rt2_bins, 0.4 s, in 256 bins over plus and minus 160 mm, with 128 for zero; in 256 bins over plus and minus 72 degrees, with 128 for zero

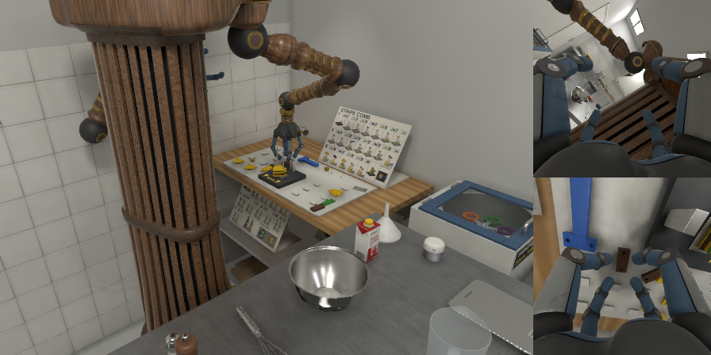R 613 -92 922, 0 0 -100, -63 78 0, 53, tips 0 -36 178, 37 0 178, 0 36 179, -37 0 179. L 258 93 1388, -25 -92 30, 38 19 90, 138, tips 0 79 179, 78 0 179, 0 -79 179, -78 0 179. Base. Camera -1034 -995 1714, 76 48 -44, 52 -85 -2

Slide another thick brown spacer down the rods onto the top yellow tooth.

0 128 127 121 128 128 128 185 128 128 128 128 128 128 128 128 128 128 128 128 128 128 128 128 128 128 75 128 128 128 128 128 128 128 128 128 128 128 128 128 128 128
